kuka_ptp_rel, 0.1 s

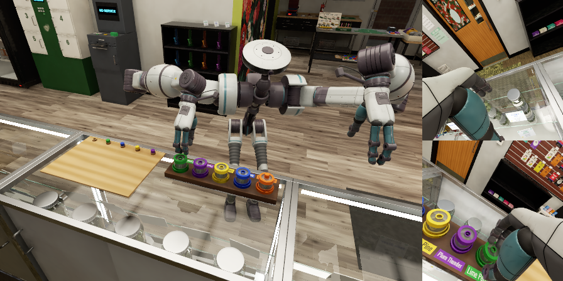R joints -4 105 65 126 77 -87 67, 633 -380 119, 4 -2 -100, 94 -33 5, 46, tips 22 25 153, 33 91 154, 9 91 154. L joints 146 39 -73 87 76 -95 46, 832 172 264, 0 0 -100, -100 0 0, 119, tips 21 14 152, 30 -130 154, 6 -130 154. Torso joints 282. Base. Camera 1462 -301 678, -84 2 -54, 1 100 2

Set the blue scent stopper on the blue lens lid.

R: PTP_REL {A1 1.18, A2 -3.08, A3 -0.22, A4 0.05, A5 -0.32, A6 -0.78, A7 -3.07}
R: GRIP(45.8)
